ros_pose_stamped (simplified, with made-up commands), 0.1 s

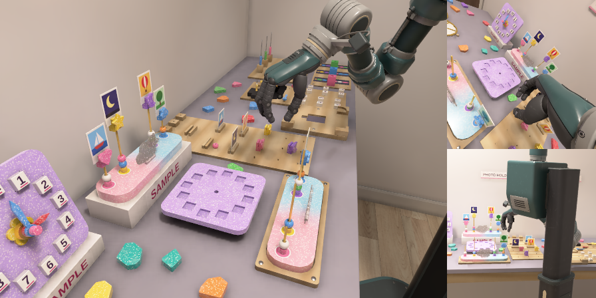R 415 -163 984, 7 1 -100, 99 -10 7, 23, tips 15 27 125, 24 65 125, 7 66 125, -10 40 66, -21 39 60. Base. Camera 669 381 1255, -20 -83 -52, -97 23 1
pose: {position: {x: 0.4150, y: -0.1630, z: 0.9835}, orientation: {x: 0.742, y: 0.670, z: 0.030, w: 0.017}}
gripper: {position: 0.0231}
thumb: {thumb_x: 0.0146, thumb_y: 0.0273, thumb_z: 0.1246}
index: {index_x: 0.0242, index_y: 0.0652, index_z: 0.1250}
middle: {middle_x: 0.0068, middle_y: 0.0656, middle_z: 0.1249}
ring: {ring_x: -0.0098, ring_y: 0.0399, ring_z: 0.0660}
little: {little_x: -0.0211, little_y: 0.0387, little_z: 0.0598}
base: {forward: 0.0000, left: 0.0000, turn_left: 0.000}

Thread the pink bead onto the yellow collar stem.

pose: {position: {x: 0.4290, y: -0.1829, z: 0.9734}, orientation: {x: 0.687, y: 0.726, z: 0.033, w: 0.008}}
thumb: {thumb_x: 0.0148, thumb_y: 0.0273, thumb_z: 0.1238}
index: {index_x: 0.0242, index_y: 0.0653, index_z: 0.1250}
middle: {middle_x: 0.0067, middle_y: 0.0656, middle_z: 0.1249}
ring: {ring_x: -0.0098, ring_y: 0.0399, ring_z: 0.0659}
little: {little_x: -0.0213, little_y: 0.0391, little_z: 0.0594}
